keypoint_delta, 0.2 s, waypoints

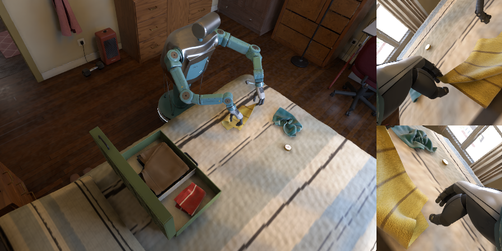R 437 1324 1079, -5 100 3, 85 5 -53, 35, tips 15 22 124, 21 72 125, 4 72 125. L 622 1295 1261, -4 100 6, -48 -7 87, 23, tips 15 -27 124, 21 -65 125, 4 -64 126. Base. Camera 1409, 6 79 61, 100 -7 0

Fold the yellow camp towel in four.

R514511504501501501508499494t500500500i500500500m500499499 L500501497504501493496499507t500497500i500504500m500506500 B500500500
